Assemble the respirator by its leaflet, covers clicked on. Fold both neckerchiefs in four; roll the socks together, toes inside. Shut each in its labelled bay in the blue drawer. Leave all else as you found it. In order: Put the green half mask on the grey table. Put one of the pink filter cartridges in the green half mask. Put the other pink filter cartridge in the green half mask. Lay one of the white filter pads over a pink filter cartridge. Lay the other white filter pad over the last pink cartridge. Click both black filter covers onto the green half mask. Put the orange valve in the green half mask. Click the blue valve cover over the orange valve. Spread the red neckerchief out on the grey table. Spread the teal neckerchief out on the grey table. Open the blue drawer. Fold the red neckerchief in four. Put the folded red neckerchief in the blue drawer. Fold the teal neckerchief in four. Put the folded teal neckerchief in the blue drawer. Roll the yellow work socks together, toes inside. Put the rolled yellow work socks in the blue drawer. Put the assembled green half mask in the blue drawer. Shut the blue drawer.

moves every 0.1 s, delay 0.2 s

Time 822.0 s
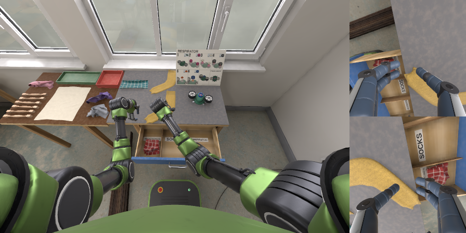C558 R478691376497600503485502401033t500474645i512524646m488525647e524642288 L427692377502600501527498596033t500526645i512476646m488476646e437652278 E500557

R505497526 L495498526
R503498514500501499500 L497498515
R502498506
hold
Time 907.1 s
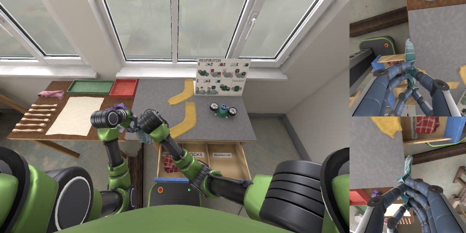C557 R462659333472596506497505400000t500492644i512503646m488503647e533654266 L444660333514599502520495598000t500510644i512498646m488498646e446659247 E500557

hold
R501504500 L501504501
R501509502 L501509503500500501500
R501516504500500501500 L501515505500499501500
R501520506 L501519507501499502500
R501524507 L502522508501499502500
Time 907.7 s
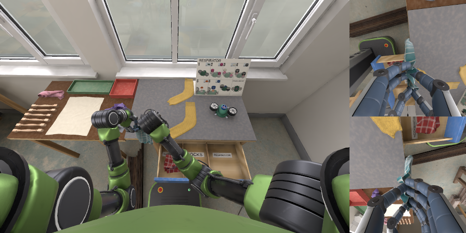C557 R462661333472596506497505400000t500492644i512503646m488503647e534654265 L444662333514599502520495598000t500510644i512498646m488498646e446659246 E500557

R501524508501500501500 L502523510501499502500
R502520513 L502519515
R502515518 L501514520
R502512522 L501510524
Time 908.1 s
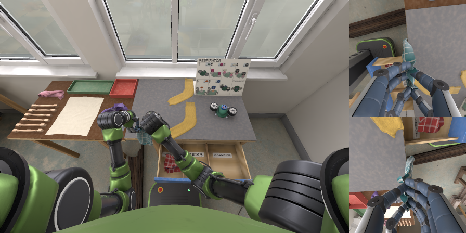C557 R462669336471596506497505400000t500492644i512503646m488503647e536655264 L445670337512599503519495598000t500510644i512498646m488498646e446659245 E500557

R501510524 L501509526
R501510525 L502508526
R502510524 L502508526
R502510524 L502508525
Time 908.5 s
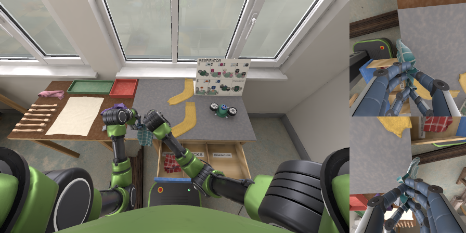C557 R462674345471596506497505400000t500492644i512503646m488503647e535654267 L445674346511599503519495598000t500510644i512498646m488498646e445659251 E500557

R502510524 L502509525
R502511523 L502510525
R502512522500500501500 L502511524
R502514520 L502514522
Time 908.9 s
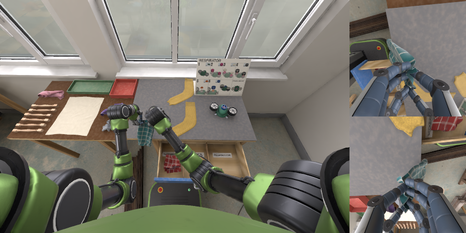C557 R460679354471596506496505400000t500492644i512503646m488503647e530654273 L443679356511599502520495598000t500510644i512498646m488498646e441660260 E500557

R502517518 L502516520500500501500
R501518517500500501500 L502519519500500502500
R502519517500500502500 L502519519
R502519517 L501520519
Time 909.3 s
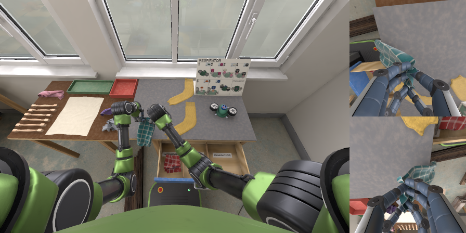C557 R461685361471595506496505400000t500492644i512503646m488503647e529653276 L443684364511599502520496598000t500510644i512498646m488498646e441659265 E500557

R502520517 L501520518500499501500
R501519517500500501500 L501519518
R501519517500500502500 L502519518500500502500
R501519517499500502500 L502520518
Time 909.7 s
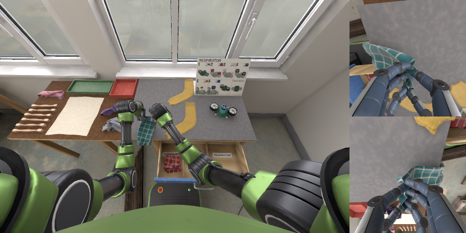C557 R461692368469595505496504400000t500492644i512503646m488503647e529652279 L443691371509600502520496598000t500510644i512498646m488498646e441658269 E500557

R502520516 L502520518500500502500
R502520515499500501500 L502522516500500502500
R502522512499500501500 L502523514499500503500
R501520510498500501500 L501522511499500503500
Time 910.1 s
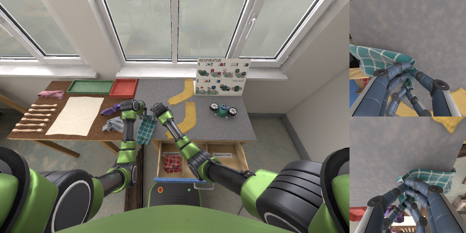C557 R461700374468595504496503400000t500492644i512503646m488503647e528650283 L444700378507600501520498598000t500510644i512498646m488498646e441657274 E500557

R501518509 L501520509
R501515507499500501500 L501516508500500502500
R501511505 L501512505
R501507502 L501506503500500501500
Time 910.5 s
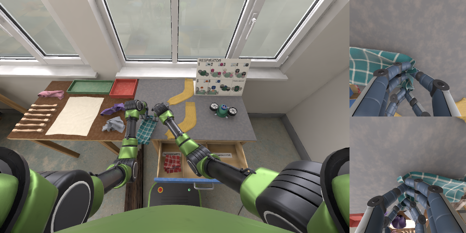C557 R461706378467594502496501400000t500492644i512503646m488503647e526648287 L444707381505600500520500598000t500510644i512498646m488498646e441656278 E500557

R501503500500500501500
L501500500
hold
R501499499
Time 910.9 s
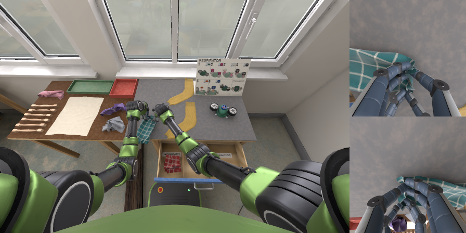C557 R461708378466594502496500400000t500492644i512503646m488503647e526647287 L444709382504600499520500598000t500510644i512498646m488498646e442655279 E500557

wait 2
L501499500t500479489i500515492m500514492
L501498501t500492495i500501497m500501497
L501498502t500508500i500485500m500485500
L501497503t500515501i500480501m500480501
Lt500517503i500480502m500479502
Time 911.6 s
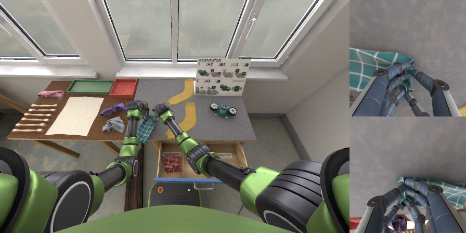C557 R461708378466594502496500400000t500492644i512503646m488503647e526647287 L444709383504600500520500598000t500509644i512496645m488496645e442655279 E500557

L501497502t500509501i500489501m500488501
L501498502i500496500m500496500
L501498502
L502499502
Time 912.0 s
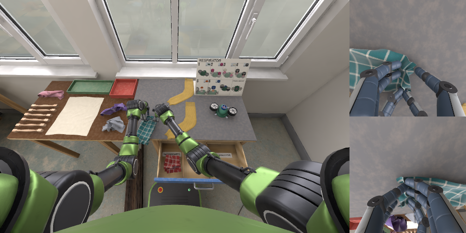C557 R461708378466594502496500400000t500492644i512503646m488503647e526647287 L444708384504600499520500598031t500524645i512477647m488476646e442655280 E500557

L502499502
L501499502
L501499502
hold
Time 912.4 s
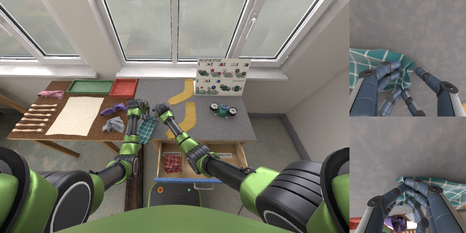C557 R461708378466594502496500400000t500492644i512503646m488503647e526647287 L445708385504600499520500598031t500524645i512477646m488477646e442654281 E500557

hold
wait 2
Lt500503500i500498500m500498500
L501500499500500502500
L501501499500500503500i500498500
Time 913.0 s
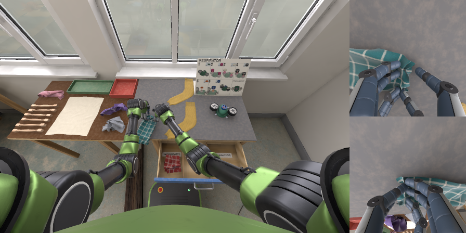C557 R461708378466594502496500400000t500492644i512503646m488503647e526647287 L445708385504600499520500598032t500525645i512476646m488476646e442654282 E500557

L501502499
L501502499m500499500
L500502499
L500502499
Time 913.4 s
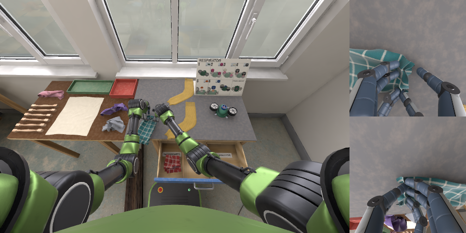C557 R461708378466594502496500400000t500492644i512503646m488503647e526647287 L445709385501600499520500598036t500527645i512474646m488475646e442654282 E500557

L500502499
L500502499
L500502498
L500502496
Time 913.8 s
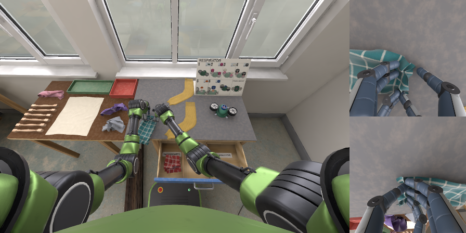C557 R461708378466594502496500400000t500492644i512503646m488503647e526647287 L445710385501600499520500598036t500527645i512474646m488474646e442654282 E500557

L500502494
L500502493
L500501493i500498501m500499501
L499501494
